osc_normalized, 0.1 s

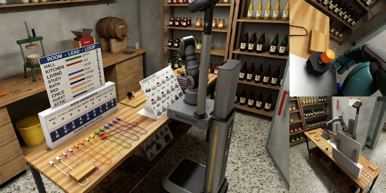R 281 -392 160, 1 -5 -100, -49 -87 4, 53, tips 13 2 104, 20 67 105, 6 67 105. Base. Camera -508 1311 823, 55 -71 -44, -80 -60 -4

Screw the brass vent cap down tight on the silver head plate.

[0.027, 0.039, -0.001, 0.000, 0.000, 0.000, -0.08, 0.002, 0.013, -0.005, 0.000, 0.000, 0.000, 0.000, 0.000, 0.000, 0.000, 0.000, 0.000]
